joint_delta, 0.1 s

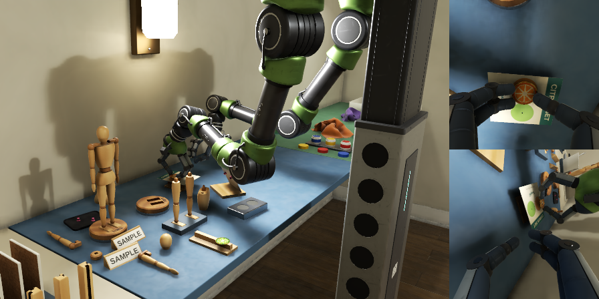R joints 2 25 75 16 -104 -81, 615 -95 74, 4 82 -57, 16 56 82, 14, tips 0 -16 146, 12 15 147, -12 15 147. L joints -22 13 94 -18 -71 -152, 580 59 48, 0 0 -100, 99 10 0, 24, tips 0 21 129, 12 -21 131, -12 -19 130. Torso joints 624. Base. Camera -389 1140 594, 55 -78 -29, -81 -58 3

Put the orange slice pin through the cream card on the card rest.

R500500500500500500499t500499499i500500500m500500500 L500499495505509492485t500497499i500502499m500501500 B500500500
